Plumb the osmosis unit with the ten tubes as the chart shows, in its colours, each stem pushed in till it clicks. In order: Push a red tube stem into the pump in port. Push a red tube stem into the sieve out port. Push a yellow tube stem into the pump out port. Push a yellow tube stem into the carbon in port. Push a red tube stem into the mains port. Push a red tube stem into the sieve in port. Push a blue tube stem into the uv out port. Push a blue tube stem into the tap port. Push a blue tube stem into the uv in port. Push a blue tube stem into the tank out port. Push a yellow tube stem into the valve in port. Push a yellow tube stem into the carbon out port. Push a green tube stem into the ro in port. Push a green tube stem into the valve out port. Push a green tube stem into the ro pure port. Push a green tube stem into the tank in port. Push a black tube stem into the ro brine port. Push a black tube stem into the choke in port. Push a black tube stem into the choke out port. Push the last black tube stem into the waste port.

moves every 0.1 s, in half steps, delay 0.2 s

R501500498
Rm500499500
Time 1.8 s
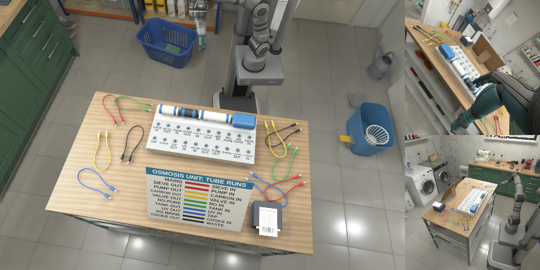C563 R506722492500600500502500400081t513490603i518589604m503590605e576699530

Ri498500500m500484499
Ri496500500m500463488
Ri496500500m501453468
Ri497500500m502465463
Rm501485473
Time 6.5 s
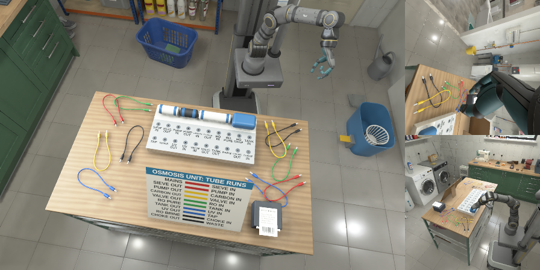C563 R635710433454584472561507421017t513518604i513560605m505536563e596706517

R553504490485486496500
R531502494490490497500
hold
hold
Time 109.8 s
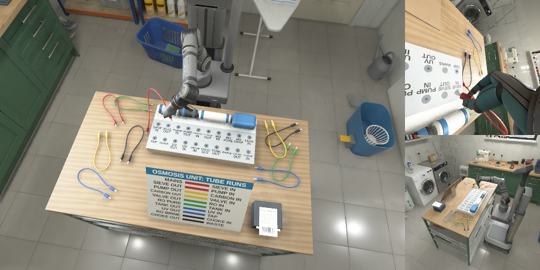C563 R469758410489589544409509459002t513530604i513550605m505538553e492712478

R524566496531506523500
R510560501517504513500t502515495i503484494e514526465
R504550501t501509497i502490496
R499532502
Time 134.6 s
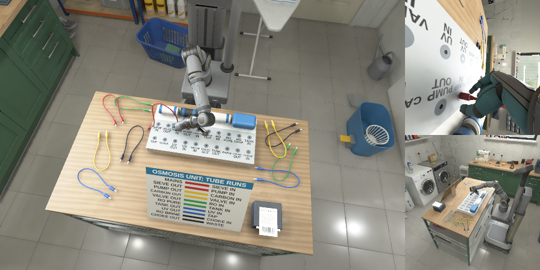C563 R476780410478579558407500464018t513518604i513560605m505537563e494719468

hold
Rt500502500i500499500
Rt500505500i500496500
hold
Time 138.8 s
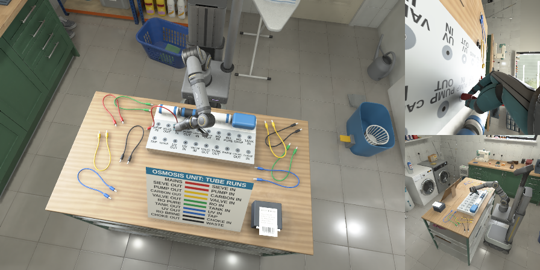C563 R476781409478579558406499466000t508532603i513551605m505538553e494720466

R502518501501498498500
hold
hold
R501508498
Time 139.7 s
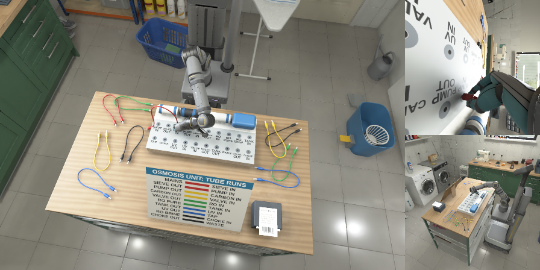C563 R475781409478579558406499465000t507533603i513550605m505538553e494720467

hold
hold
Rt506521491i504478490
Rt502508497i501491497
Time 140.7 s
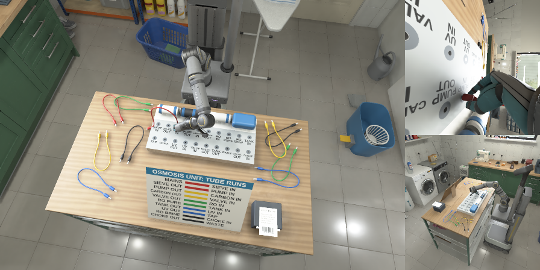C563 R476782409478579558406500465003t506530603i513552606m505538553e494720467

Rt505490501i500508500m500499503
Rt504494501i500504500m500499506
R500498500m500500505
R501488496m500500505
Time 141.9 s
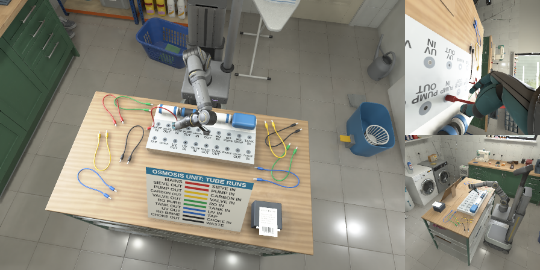C563 R476764405479579557406500465018t512518605i513561605m505536562e495719467

R467382528454524522500
R450422550455528520500
R438472572456532515500
R426520585460540507500
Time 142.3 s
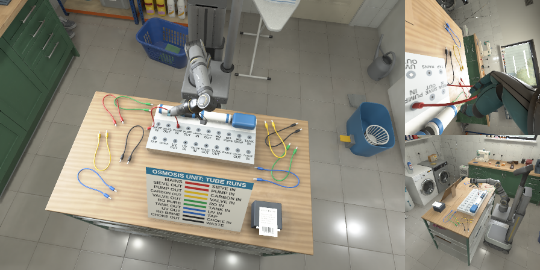C563 R471742408473588539404480479018t512518605i513561605m505536562e498712477

R420544583466546501500
R408546574474554495500
R401538563480558490500
R397526556487562488500
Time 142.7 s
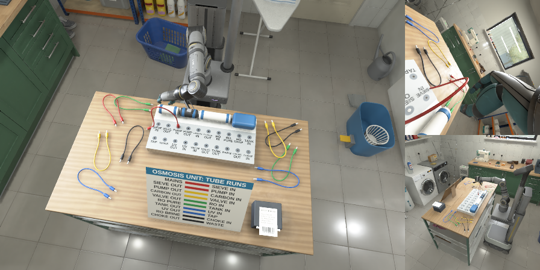C563 R458745421477594523404474508018t512518605i513561605m505536562e498707490

R399518548493562490500
R405512542496546493500
R413508536499528496500
R428504527501512498500
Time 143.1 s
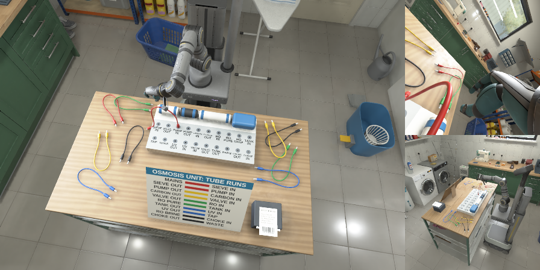C563 R441750431491597522412482545018t512518605i513561605m505536562e492709486

R445500520
R466500511
hold
hold
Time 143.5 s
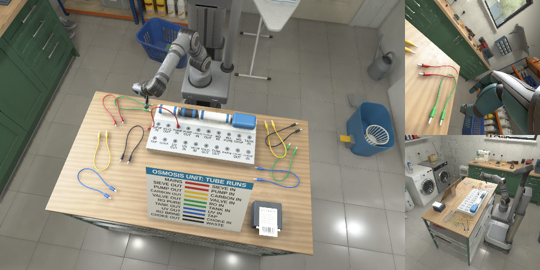C563 R429751436495597522416484552018t512518605i513561605m505536562e488710485

hold
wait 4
R502500499
hold
hold
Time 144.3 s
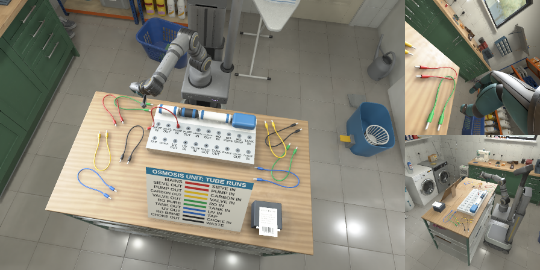C563 R428751436494597522416483552018t512518605i513561605m505536562e488710485

hold
hold
R510496494501492496500
R524494490503482490500
R545490482505470483500
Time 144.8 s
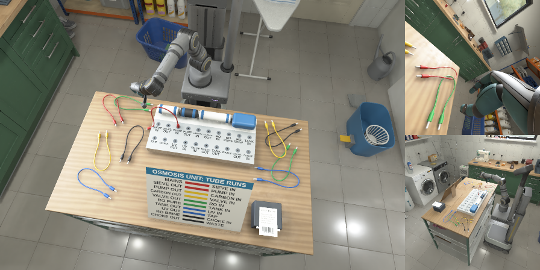C563 R428751436494597522416483552018t512518605i513561605m505536562e488710485

R557490475506462479500
R566488471505456474500
R569488470505452474500
R571486470505450474500
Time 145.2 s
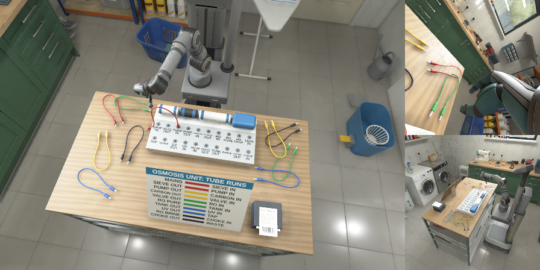C563 R436749433500597524407491536018t512518605i513561605m505536562e492708488

R569488470507452477500
R561488474505456481500
R552490477504462485500
R540492484501470488500
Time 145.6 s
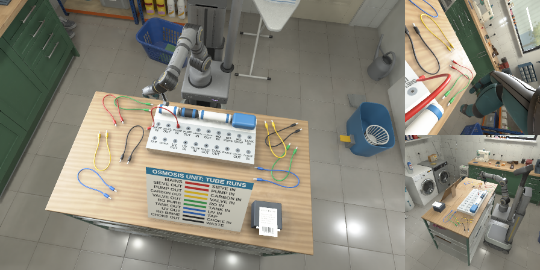C563 R449747428506596529400505506018t512518605i513561605m505536562e495707491

R530496488501478490500
R517496492
hold
R501498498501500498500
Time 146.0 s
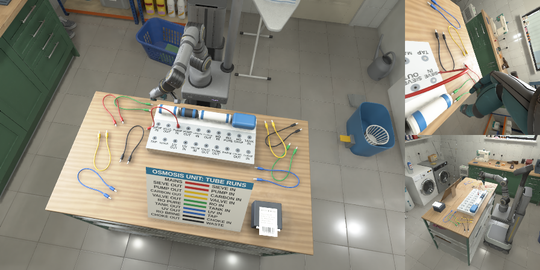C563 R456746425508595531401512488018t512518605i513561605m505536562e497706492

R498500499
hold
hold
hold
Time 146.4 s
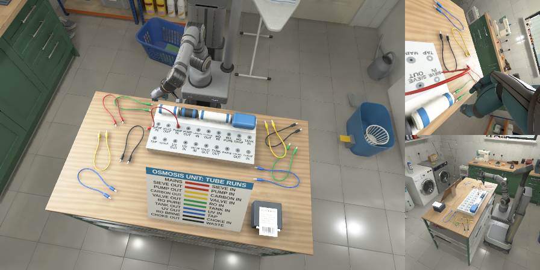C563 R457746425508595532402513488018t512518605i513561605m505536562e496706492

hold
R498500501
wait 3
R517492490494496498500
R537482479488492499500
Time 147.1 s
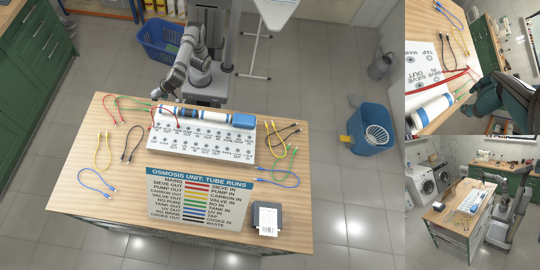C563 R457746425508595532402513488018t512518605i513561605m505536562e497706492

R565470462478486498500
R579466448470482496500
R584466430460478493500
R578474416457476490500
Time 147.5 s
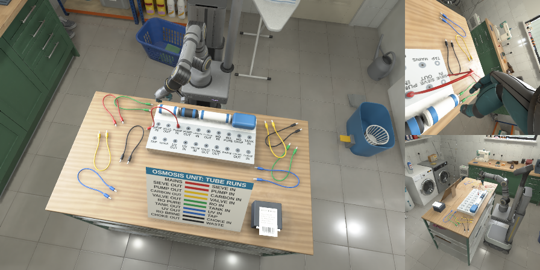C563 R466742419508597521403512479018t512518605i513561605m505536562e499705494

R565488402453476489500
R557502394451476488500
R552514390450476486500
R553520392449476483500
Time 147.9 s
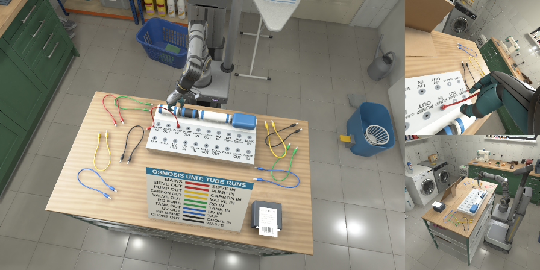C563 R479739403512599496408510463018t512518605i513561605m505536562e500705494

R555526393447478481500e490504491
R554528397447478481500
R549528408451482482500
R541524420457484484500
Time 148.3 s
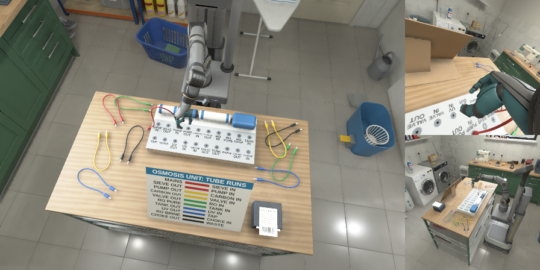C563 R489743383525592469415506448018t512518605i513561605m505536562e499706492

R534520439466488486500
R523516455474492489500
R514510473
R503504488493498496500
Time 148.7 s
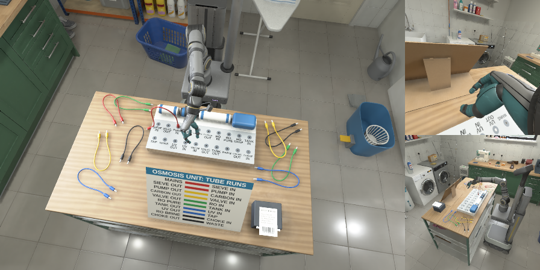C563 R496746371535581453419501441018t512518605i513561605m505536562e498707489

hold
hold
R498500499
hold
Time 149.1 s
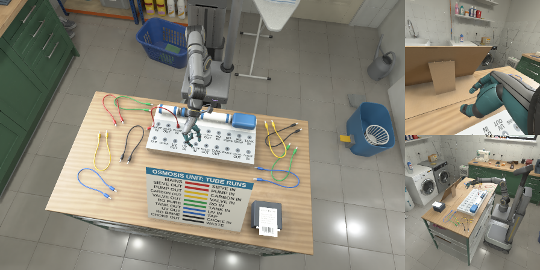C563 R497746369537579451420500440018t512518605i513561605m505536562e497707488

B500496500
B499490500
B497481500
B496473500
B495465500
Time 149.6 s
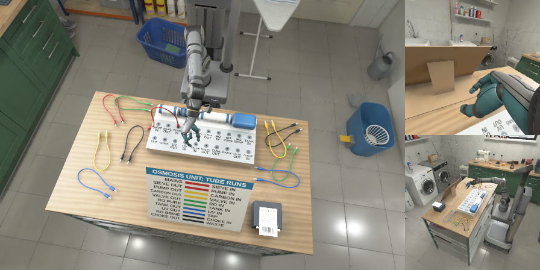C563 R494747370537579451420500440018t512518605i513561605m505536562e494707489

B494459500
B492452500
B491445500
B491439500
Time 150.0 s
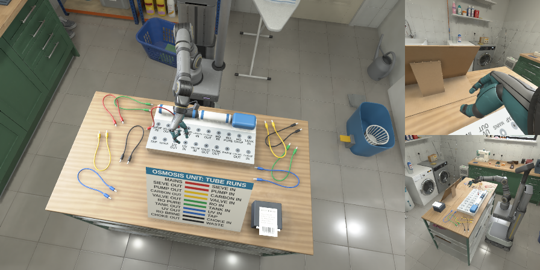C563 R479747375537579451420500440018t512518605i513561605m505536562e479707494

B491434500
B490431500
B489427500
B488425499
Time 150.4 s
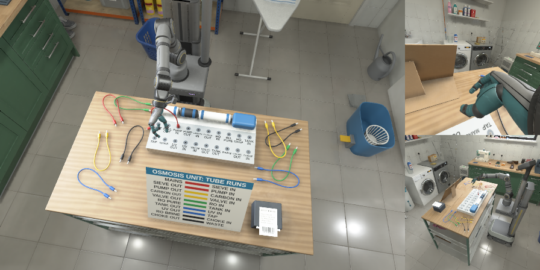C563 R454747383537579451420500440018t512518605i513561605m505536562e454707502

B488423499
B489422500
B489422500
B489423500
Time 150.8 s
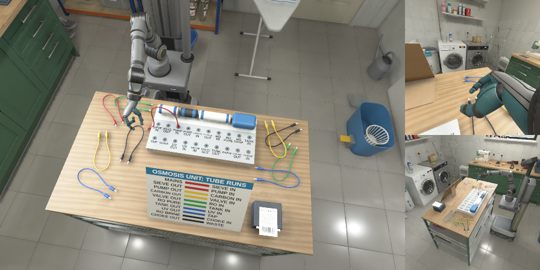C563 R425746392537579451420500440018t512518605i513561605m505536562e425707511

B488425500
B489428500
B490431500
B491436500
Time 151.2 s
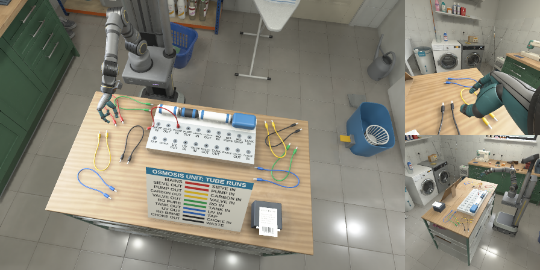C563 R396746401537579451420500440018t512518605i513561605m505536562e396707520

B491441500
B492447500
B493453500
B494460500
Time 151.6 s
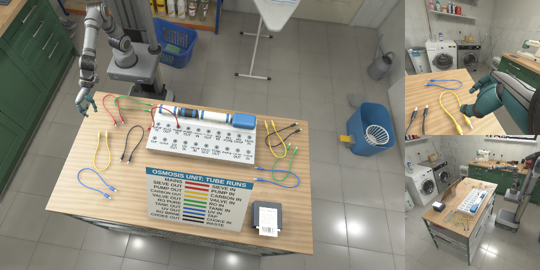C563 R373746409537579451420500440018t512518605i513561605m505536562e373707528

B495467500
B496475500
B498483500
B499492500
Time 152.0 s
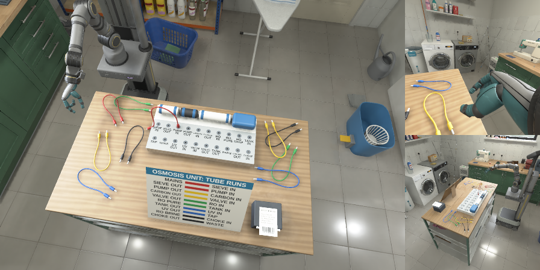C563 R359746413537579451420500440018t512518605i513561605m505536562e360707532

B500496502
B500495507
B500490515
B500485523
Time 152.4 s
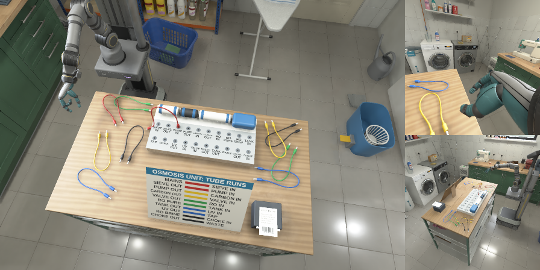C563 R358746413537579451420500440018t512518605i513561605m505536562e357707532

B500480530
B501474537
B501469545
B502465552
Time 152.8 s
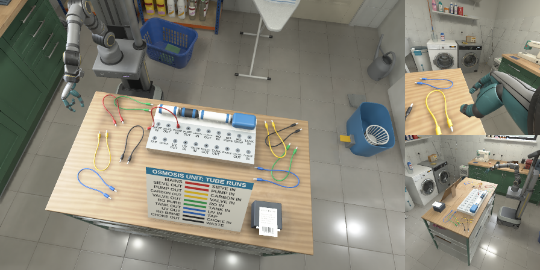C563 R363746414541579454425500434018t512518605i513561605m505536562e353707533

B502461558
B503457563
B503453569
B503450574
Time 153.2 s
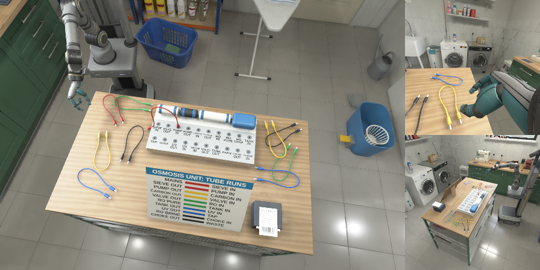C563 R371746417548579461436500423018t512518605i513561605m505536562e343707532

B504447578
B504445582
B505442586
B505440589
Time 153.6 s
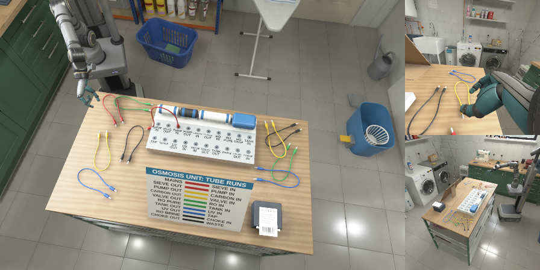C563 R382746422555579472454500411018t512518605i513561605m505536562e330707529

B505439590
B505438592
B505438593
B505437593
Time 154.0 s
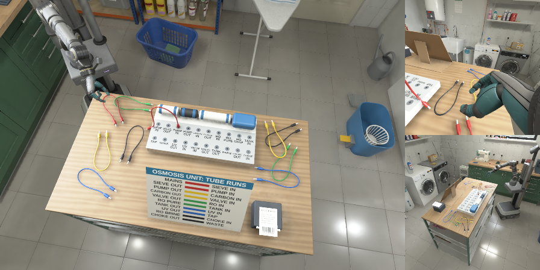C563 R393746431560579486477500403018t512518605i513561605m505536562e317707522

B505438592
B505439591
B505440589
B505441586
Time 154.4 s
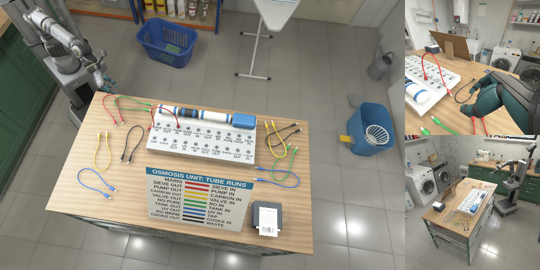C563 R402746443562579502503500400018t512518605i513561605m505536562e305707512

B504443583
B504446580
B504449576
B504452571
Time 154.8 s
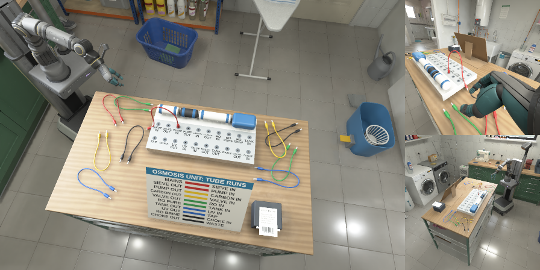C563 R407746455560579516526500403018t512518605i513561605m505536562e297707500

B503456566
B502460560
B501464554
B501468547
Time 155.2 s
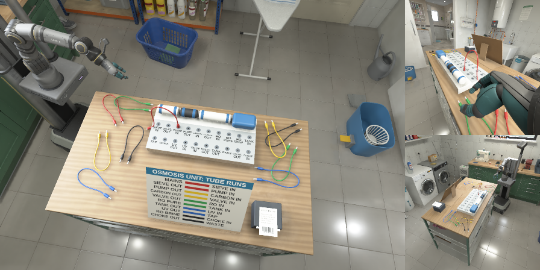C563 R409746466555579527543500410018t512518605i513561605m505536562e293707489

B501473540
B501478533
B501483526
B500487518
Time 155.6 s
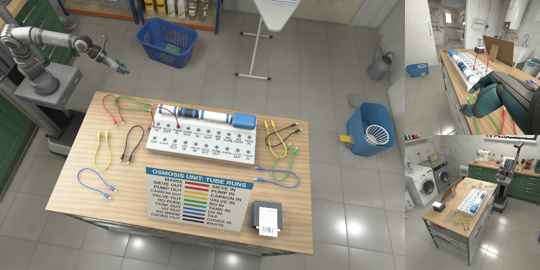C563 R410746473552579533553500415018t512518605i513561605m505536562e291707482

B500493510
hold
hold
hold
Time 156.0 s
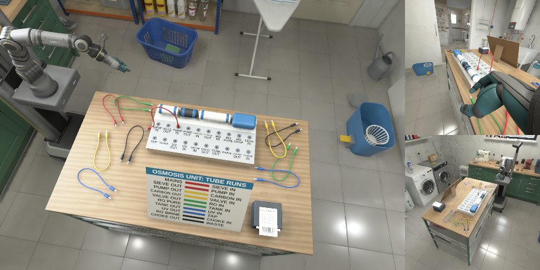C563 R410746475551579535556500417018t512518605i513561605m505536562e291707480

hold
hold
B502495501
B506486502
B511474503
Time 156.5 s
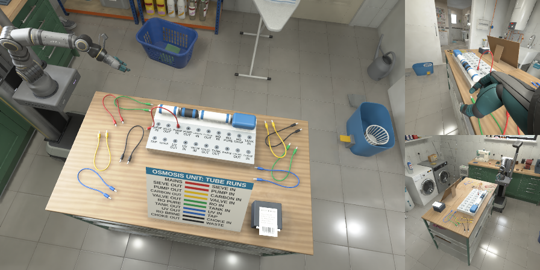C563 R410746475551579535556500417018t512518605i513561605m505536562e291707480

B516464503
B521454504
B524446505
B527440506
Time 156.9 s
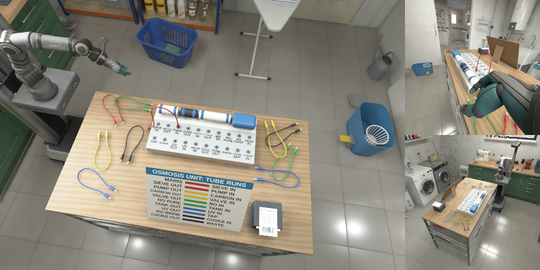C563 R412746465551579535557500418018t512518605i513561605m505536562e294707466

B528436507
B529434507
B529434507
B528437506
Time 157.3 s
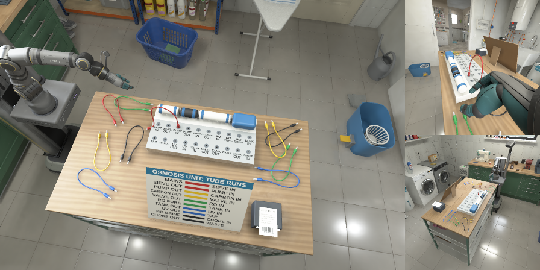C563 R419746442550579536558500419018t512518605i513561605m505536562e300707440

B526443506
B523450505
B519458505
B514468503
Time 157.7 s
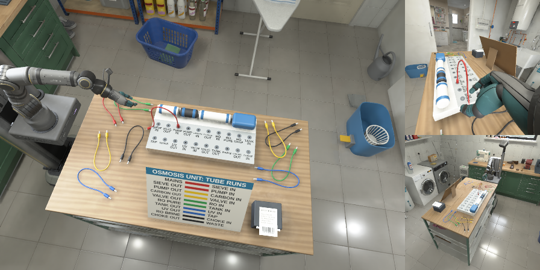C563 R425746418549579537560501420018t512518605i513561605m505536562e307707416

B509479502
hold
hold
hold
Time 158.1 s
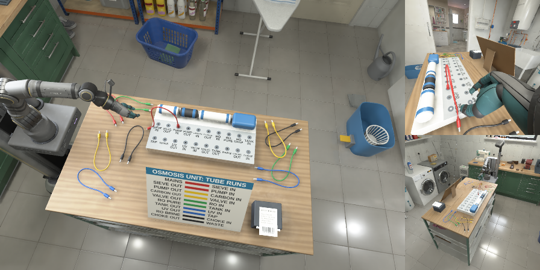C563 R429747407549579538561501420018t512518605i513561605m505536562e310707407

hold
hold
hold
hold
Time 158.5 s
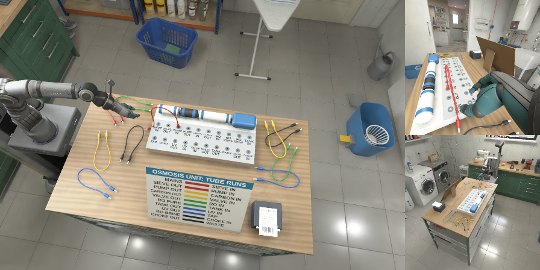C563 R428746408549579538560500420018t512518605i513561605m505536562e309707407

R480498505498498501500
R457496513497492503500
R425496522490482507500
R406500530484470512500
R396514529478460519500
